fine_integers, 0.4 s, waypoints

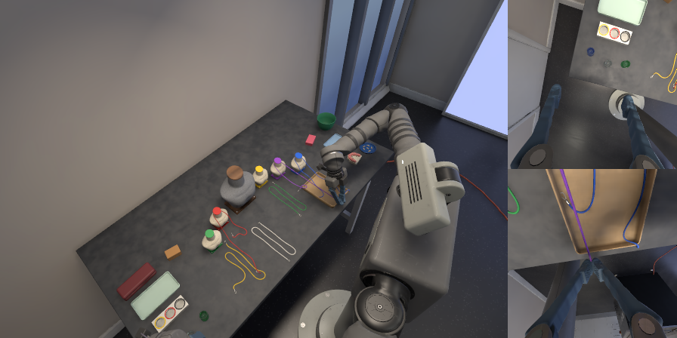R 253 -278 901, -32 9 -94, -26 -97 0, 0. L 451 544 1068, 17 -2 -98, -15 -99 0, 124. Camera 158 538 1999, 37 -55 -75, -87 -49 -7
25299,-27752,90073,-30285,3939,5185,0,45102,54447,106797,31088,-2414,2766,12400

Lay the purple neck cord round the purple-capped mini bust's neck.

26075,-27909,89169,-30225,3932,5295,0,45098,54451,106790,31091,-2414,2763,12400
